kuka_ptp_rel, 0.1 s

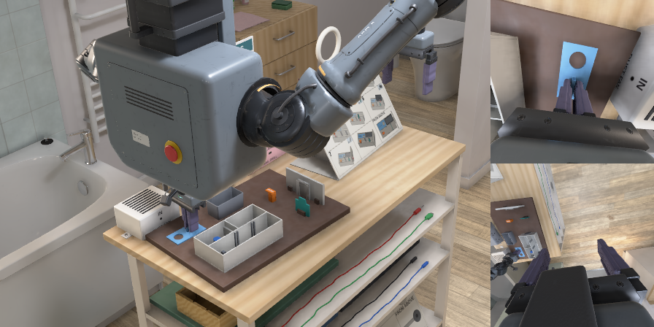R joints 141 29 -129 102 -72 40 154, 485 -207 529, 0 0 -100, 0 -100 0, 94. L joints 58 63 -115 112 -41 -31 123, 253 323 38, 0 0 -100, 8 100 0, 10. Torso joints 695. Base. Camera -851 -981 1203, 62 61 -50, 67 -74 -6

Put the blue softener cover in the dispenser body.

L: GRIP(0.1)
